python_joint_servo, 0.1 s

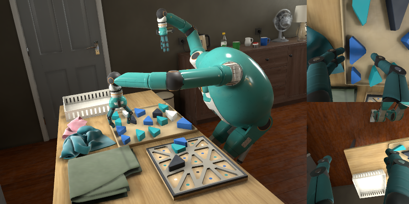R joints 84 130 -14 108 -45 116 120, 299 -400 1093, 0 0 -100, 0 100 0, 126, tips 0 -75 146, 12 74 147, -12 74 147. L joints 120 50 -79 58 -84 90 -137, 669 188 821, 0 0 -100, -99 -15 0, 63, tips 0 41 146, 12 -39 146, -12 -40 147. Torso joints 319. Base. Camera 658 1480 1361, -12 -94 -33, -98 16 -9
right.servo_j([1.466, 2.275, -0.248, 1.891, -0.778, 2.023, 2.094])
right.gripper.move(0.126)
right.move_thumb(0.000, -0.075, 0.146)
right.move_index(0.012, 0.074, 0.147)
right.move_middle(-0.012, 0.074, 0.147)
left.servo_j([2.093, 0.873, -1.376, 1.013, -1.464, 1.578, -2.389])
left.gripper.move(0.063)
left.move_thumb(0.000, 0.041, 0.146)
left.move_index(0.012, -0.039, 0.146)
left.move_middle(-0.012, -0.040, 0.147)
torso.move(0.319)
base.move(0.000, 0.000, 0.000)

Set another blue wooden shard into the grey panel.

left.servo_j([2.087, 0.862, -1.382, 1.008, -1.472, 1.576, -2.395])
left.gripper.move(0.057)
left.move_thumb(0.000, 0.037, 0.146)
left.move_index(0.012, -0.036, 0.146)
left.move_middle(-0.012, -0.037, 0.147)
